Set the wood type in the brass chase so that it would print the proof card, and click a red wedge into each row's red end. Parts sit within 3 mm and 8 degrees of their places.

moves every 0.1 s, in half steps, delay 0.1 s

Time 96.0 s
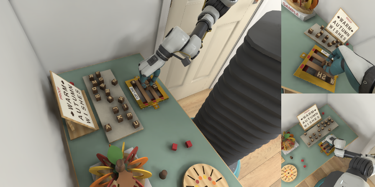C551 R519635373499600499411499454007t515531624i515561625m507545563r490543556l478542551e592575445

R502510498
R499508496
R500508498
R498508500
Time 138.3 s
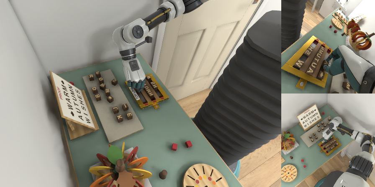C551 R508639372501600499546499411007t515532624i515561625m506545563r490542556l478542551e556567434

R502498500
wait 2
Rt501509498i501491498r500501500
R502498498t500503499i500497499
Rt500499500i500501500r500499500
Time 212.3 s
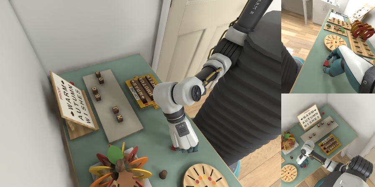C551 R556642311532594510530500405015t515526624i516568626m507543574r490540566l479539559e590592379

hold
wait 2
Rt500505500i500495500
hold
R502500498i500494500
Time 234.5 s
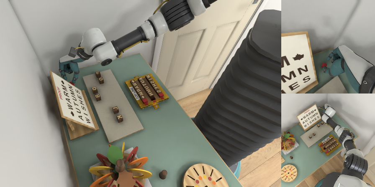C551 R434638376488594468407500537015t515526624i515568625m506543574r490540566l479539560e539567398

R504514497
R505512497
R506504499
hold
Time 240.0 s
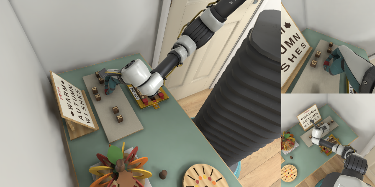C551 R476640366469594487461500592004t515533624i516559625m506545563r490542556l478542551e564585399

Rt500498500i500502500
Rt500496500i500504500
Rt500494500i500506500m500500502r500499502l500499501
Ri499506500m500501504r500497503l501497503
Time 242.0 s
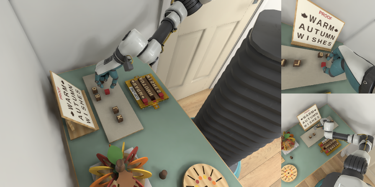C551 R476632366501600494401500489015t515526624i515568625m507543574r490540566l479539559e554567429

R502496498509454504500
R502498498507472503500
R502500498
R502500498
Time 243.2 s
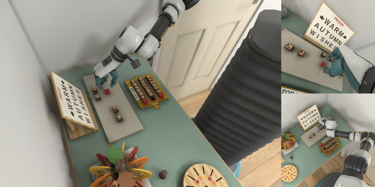C551 R476633366500600500408500461015t515526624i515568625m507543574r490540566l479539559e552562433

R493518504
R495522503
R500520500500500500500
R502516498
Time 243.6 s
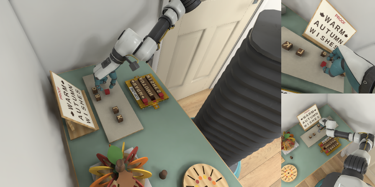C551 R474636367500600500408500461015t515526624i515568625m507543574r490540566l479539559e553565431

R502510498
hold
hold
hold
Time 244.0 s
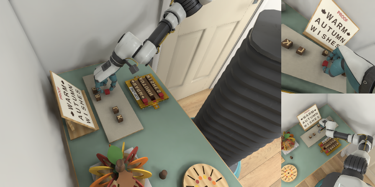C551 R475639366500600500408500461015t515526624i515568625m507543574r490540566l479539559e554568429

R502498500t500504500i500496500
R502500500
Ri500496500
Rt500503500i501495500
Rt500503500
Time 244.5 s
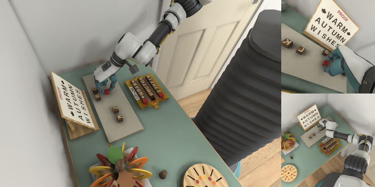C551 R475640367500600500408500461009t515530624i515565625m507544574r490540566l479539559e555568429

Rt499500500i500497500
Rt500503499i500496499m500500499r500500499
R502490498t501508498i501492498m500500497r500500497l500500498
R502478498t502512496i502489496
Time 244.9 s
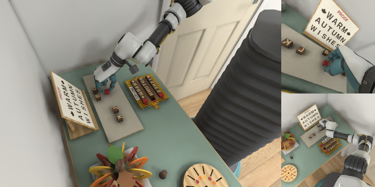C551 R475640367500600500408500461008t515530624i515562626m507544574r490540566l479539559e555568429

R502466498t501511497m500500497r500500497l501500497
R502458500t501512497i502489497m500500497r500500497
R516454497m500500497r500500497l501501497
R542456493m500500497r500500497
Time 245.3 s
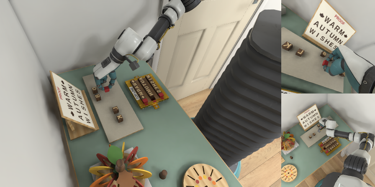C551 R475634366500600500408500461006t516531624i516561625m507544570r490540562l479539556e552563432

R574462491500496500500i501488496m500500497r500500497l500500498
R602470487m500500497l500500498
R620478486500494498500m500500497r500501497l500500498
R623488485500494498500
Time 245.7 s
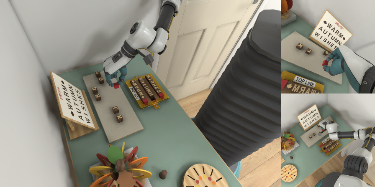C551 R488626365499600500409499459006t516532624i515561625m507544567r490540559l479540553e550551441

R622500485500494498500m500500497l500501499
R619510484500494498500
R603522487m500501498r499501499l500501499
R577540488500496500500
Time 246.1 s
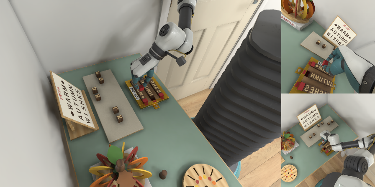C551 R514626362500600499411500455006t516532624i515561625m507544563r491541557l479541552e564558447

R545542491
R519528494r500502499l500501500
R503510495
R500502498
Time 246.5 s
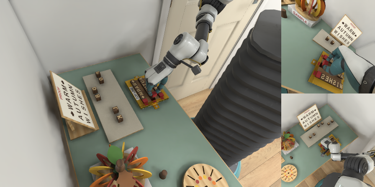C551 R525633361500600499411499454007t516532624i515561625m507545562r490542556l478541551e585572442

hold
hold
hold
hold
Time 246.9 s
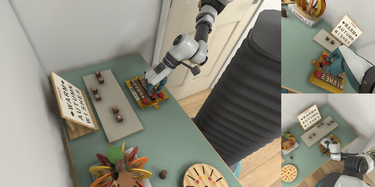C551 R525634361500600499411500454007t516532624i515561625m507545562r490543556l478542551e585572442

hold
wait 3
R499500496
hold
hold
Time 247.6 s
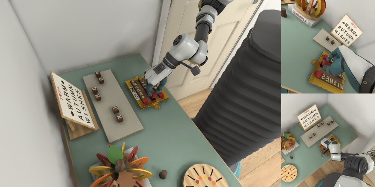C551 R525634361500600499411500454007t516532624i515561625m507545562r490543556l478542551e585572442

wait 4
R502498500500500498500
R502496502497502495500
R502498502495504495500
R502500498
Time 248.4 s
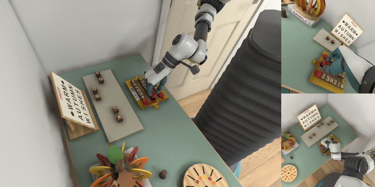C551 R525634362502600498411501455007t516532624i515561625m507545562r490543556l478542551e584571443

R502504498
R501508496
R501510496
R502510498
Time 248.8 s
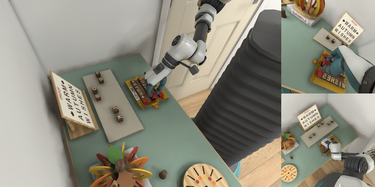C551 R525636361503600497411501455007t516532624i515561625m507545562r490543556l478542551e584571443

R502510498
R500510498
R500510498
R502510498
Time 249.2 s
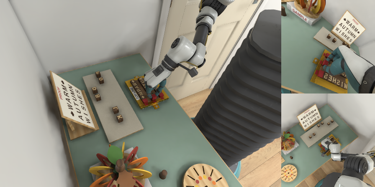C551 R525638361503600497411501455007t516532624i515561625m507545562r490543556l478542551e586573442

R502508498
hold
hold
hold
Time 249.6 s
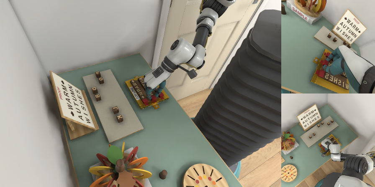C551 R525640361503600497411501455007t516532624i515562625m507545562r490543556l478542551e587574441

R502500498t501507498i501492498
Rt500502500i500498500
Rt500498500i500501500
Rt500496500i500503500
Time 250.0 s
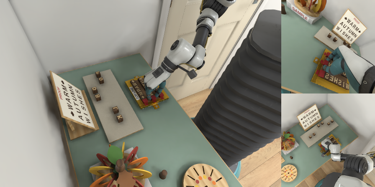C551 R525640361503600497411501455008t516531624i515563626m507545562r490543556l478542551e587574441

Rt500496500i500504500
Ri500503500
hold
R499496496i500502500
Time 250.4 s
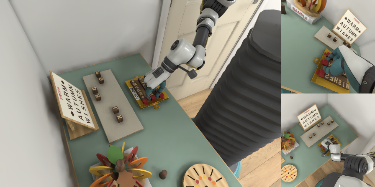C551 R525640362503600497411501455013t515527624i515566626m507545562r490543556l478542551e588574441

R499484496
R504468499m500499503r500499502l500499501
R520458510502500502500t500499500m500498507r500496503l501498505
R539456521505498503500m499499509r500499505l500499503
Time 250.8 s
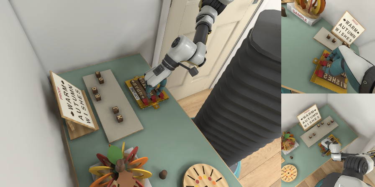C551 R526636362503600497411501455014t515527624i515568626m507544564r490542557l478541552e586572442

R544470524505500505500r500499504l501499505
R539486519505500503500m500500504r500501505l501499504
R524500509m500500502
R508504500m500500502r500500503l500499502
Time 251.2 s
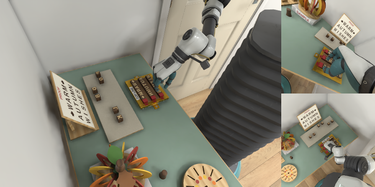C551 R534631367500600500411500455015t515526624i515568626m506543572r490541563l479539558e591567448

Rr500500502
Rl500500501
Rr500499501
Rr500499501
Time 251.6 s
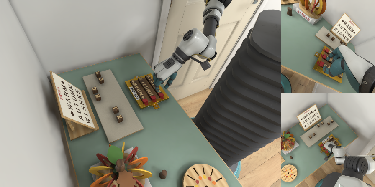C551 R534632367500600500411500455015t515526624i515568626m506543573r490540565l479539559e592568448

R502498498m500500501
Rt504502500i500502500m500500502
Rt527513498i500523500m499500514r500500505l500500501
Rt546533486i501548491m497529545r498509535l499500516
Rt546550469i505562478m496581545r493551554l493522540
Rt522559457i510548475m499601516r492596531l482565536
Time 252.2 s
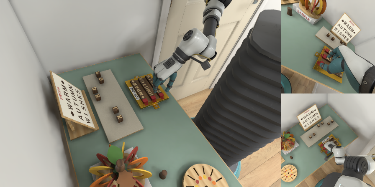C551 R534632367500600500411500455015t542538623i515591626m505545593r490539576l478538563e592567448

Rt496548462i509524484m501578487r495589501l482580509
Rt487528478i506509492m502533482r499556477l485560487
Rt491509495i501499501m501507494r500519485l496521489
Rt498494505i495480516m499479512r500498502l498504496
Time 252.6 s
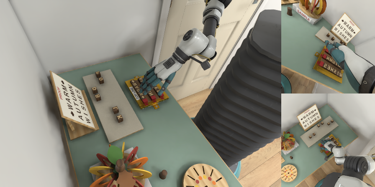C551 R534632367500600500411500455028t561600577i525638602m504646609r483636606l460615592e592567448

Rt494479512i491447527m499432514r502452520l502480512
Rt483465511i493422520m501404482r506409501l511440509
Rt470456501i498430506m503424454r507411462l518424481
Rt470462494i500459497m503465454r504448451l515444460
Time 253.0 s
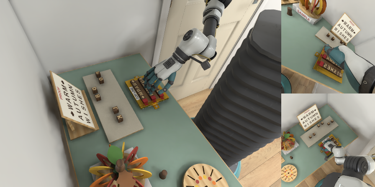C551 R534632367500600500411500455000t551583588i517590628m504579621r486591620l462595602e592567448

Rt481477494r502486467l510479465
Rt490489496m500499493
Ri500498499r500500494l501500494
R502506498t498498498i500497499r500501495
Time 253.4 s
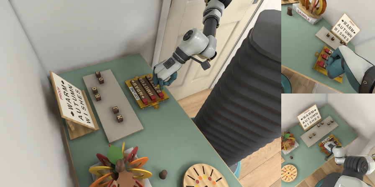C551 R534632367500600500411500455000t523546582i517551625m506544575r490539571l478538564e592567448

R502520498
R502528498500500502500i500501500l500500499
R501524496i500501500
R499520496
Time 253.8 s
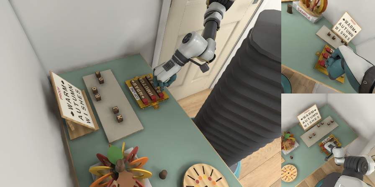C551 R534636367500600500411500455000t521544580i517547624m506544574r490540566l478539560e595570446

R500518498
R502518498i500502501
R502522500i500502501
R502524502
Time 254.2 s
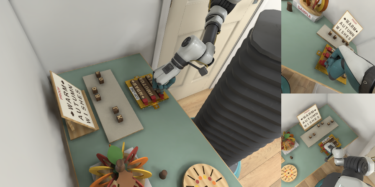C551 R534638367499600500411499455000t521543581i518544623m506544574r490540566l478539560e597572444

R504526501i499504501
Ri499505502
R507526503i498508503
R507522503i498509503
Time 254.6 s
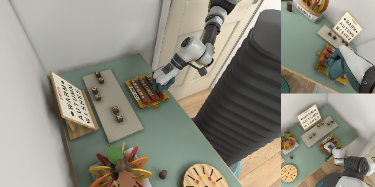C551 R533638366498600499411498454000t521543581i518543623m506544574r490540566l478539560e597572444

R507512503i498510503
R506500501
R504488501i499507502
R491480494i499507502
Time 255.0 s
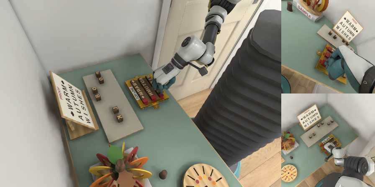C551 R534638367499600500411500455000t521543580i517547624m506544574r490540566l478539560e596571444

R470482484i499504501
R458488476i500502501
R460494476i500501500
R472496481i500500501
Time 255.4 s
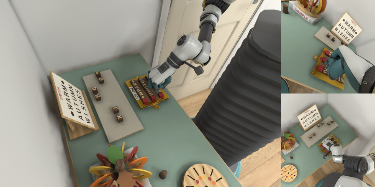C551 R528636364500600500411500455000t521544580i517548625m506544574r490540566l478539560e590571444

hold
Ri500499500
hold
hold
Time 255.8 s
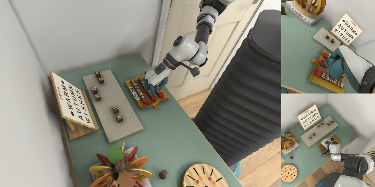C551 R525635362500600500411500455000t521544580i517547624m506544574r490540566l478539560e587572442

R500508498
R499516496500500498500
R501520496
R502518498
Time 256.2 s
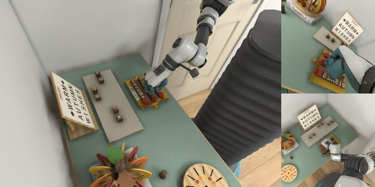C551 R525638362500600500411500455000t521544580i517548624m506544574r490540566l478539560e587573441

R502520502
R502524502
R504526501i500503501
R504528501i499504501
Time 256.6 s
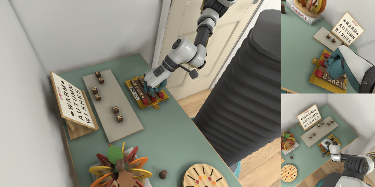C551 R524638362499600499411498454000t521544580i518545623m506544574r490540566l478539560e588574440

Ri499505502
R507526503i499504502
R509518504
R509508504i499506502
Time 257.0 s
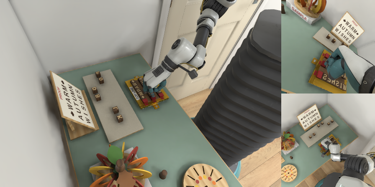C551 R524638362499600499411499454000t521544580i518544623m506544574r490540566l478539560e587574440

R507494503i499506502
R502484498i499506502
R481480488
R463484479i500501500
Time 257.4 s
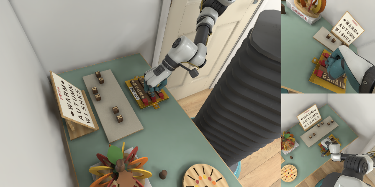C551 R524637362500600500411500455000t521544580i517550625m506544574r490540566l478539560e587573441

R458492476i500498499
R465496479i500497499
R479496488
Ri500498500
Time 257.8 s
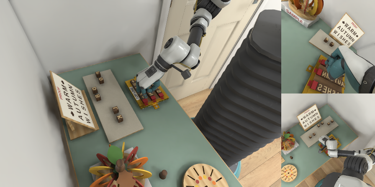C551 R516635358501600500411500455000t521544580i517549625m506544574r490540566l478539560e580574438

Ri500499500
hold
Ri500501500
R502504498
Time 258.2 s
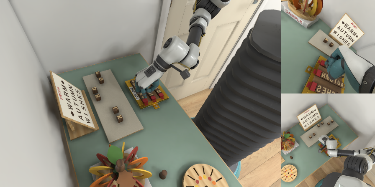C551 R516635358500600500411500455000t521544580i517547624m506544574r490540566l478539560e579574437

R502514498
R502520498500500502500i500499500
R502520498
R504518497
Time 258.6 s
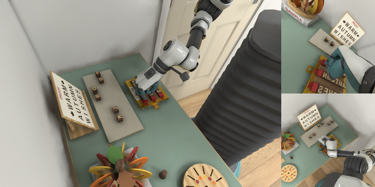C551 R516638358499600500411499455000t521544580i518546624m506544574r490540566l478539560e581576436

R504522499i499503501
R504524499i499504501
R504526499
R504528501i499504501
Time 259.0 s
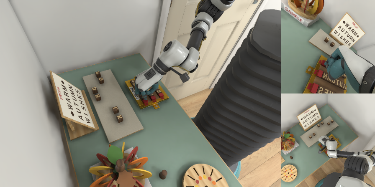C551 R516638358498600499411498454000t521543580i518543623m506544574r490540566l478539560e582577435

Ri499505502
R506522501i499507502
R508512500
R508500500
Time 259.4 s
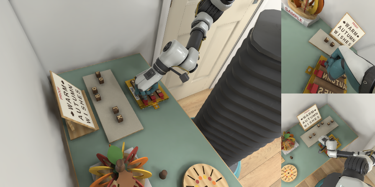C551 R515638358498600499411498454000t521543581i518543623m506544574r490540566l478539560e581577435

R506488499502502498500i499508503
R504478499i499508503
R502470498i499505501
R502476500i500499500
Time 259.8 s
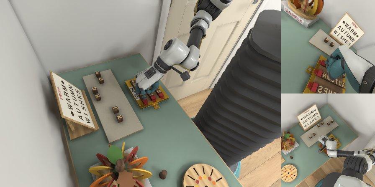C551 R516636358500600500411500455000t521544580i517551625m506544574r490540566l478539560e580575436

Ri500497499
hold
hold
R501490496
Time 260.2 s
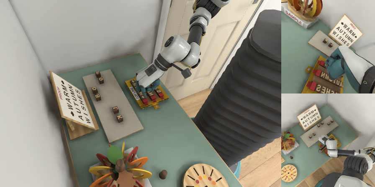C551 R516634358500600500411500455000t521544580i517549625m506544574r490540566l478539560e579574438

R501480496
R500474498
R499470494
R499464467
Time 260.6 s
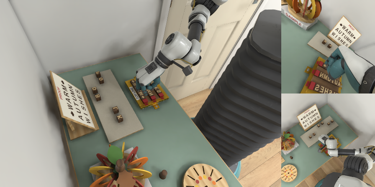C551 R516630358500600500411500455000t521544580i517548625m506544574r490540566l478539560e576572439

R501458434
R501446398
R501430375
R502394369
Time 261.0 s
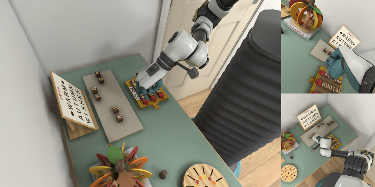C551 R516620343500600500411500455000t521544580i517548625m506544574r490540566l478539560e579581426

R502362381
R500382402
R499442427
R501486455
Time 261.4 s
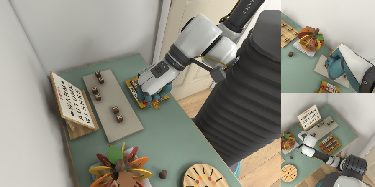C551 R516598319500600500411500455000t521544580i517548625m506544574r490540566l478539560e581592386

R502502481
R502502498500500500500
R502500502
hold
